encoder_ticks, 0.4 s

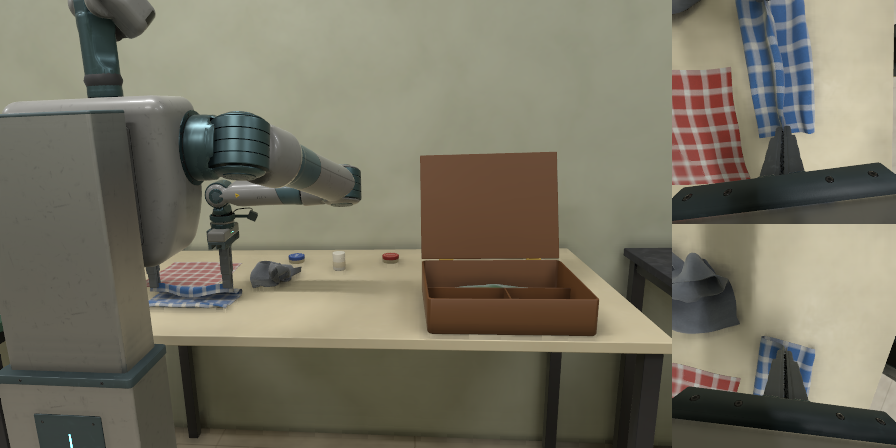R joints 71 23 -92 113 -110 88 0, 484 -33 52, 0 1 -100, -100 -1 0, 2. L joints 80 43 -104 121 -108 75 -8, 484 187 52, 0 -2 -100, -100 -1 0, 2. Torso joints 752. Base. Camera -842 -544 535, 96 14 -23, 13 -99 -4
2854,2305,1003,3335,794,3047,2051,2,2957,2536,866,3428,822,2905,1956,2,752,0,0,2048

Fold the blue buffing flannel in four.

2836,2307,990,3351,771,3042,2069,3,2936,2539,858,3446,793,2901,1979,3,752,0,0,2048
